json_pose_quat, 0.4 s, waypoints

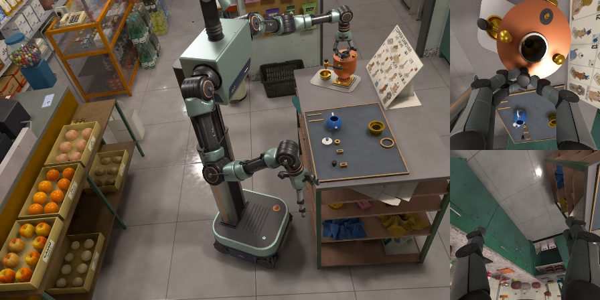R 520 -348 1143, 29 0 -96, 0 100 0, 126, tips 0 -75 146, 12 74 147, -12 74 147. L 416 689 1094, 0 0 -100, 99 14 0, 14, tips 0 16 145, 12 -16 146, -12 -15 146. Base. Camera 768 -1124 2268, -42 57 -70, 89 42 -19
{"right": {"position": [0.520, -0.348, 1.143], "rotation": [0.148, 0.000, 0.989, 0.000], "gripper": 0.126, "thumb": [0.000, -0.075, 0.146], "index": [0.012, 0.074, 0.147], "middle": [-0.012, 0.074, 0.147]}, "left": {"position": [0.416, 0.689, 1.094], "rotation": [0.002, 0.655, 0.756, -0.001], "gripper": 0.014, "thumb": [0.000, 0.016, 0.145], "index": [0.012, -0.016, 0.146], "middle": [-0.012, -0.015, 0.146]}, "base": [0.000, 0.000, 0.000]}

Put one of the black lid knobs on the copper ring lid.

{"right": {"position": [0.520, -0.349, 1.143]}, "left": {"position": [0.415, 0.689, 1.084], "rotation": [-0.003, 0.655, 0.756, -0.002], "gripper": 0.000, "thumb": [0.000, 0.007, 0.142], "index": [0.012, -0.008, 0.144], "middle": [-0.012, -0.008, 0.143]}}
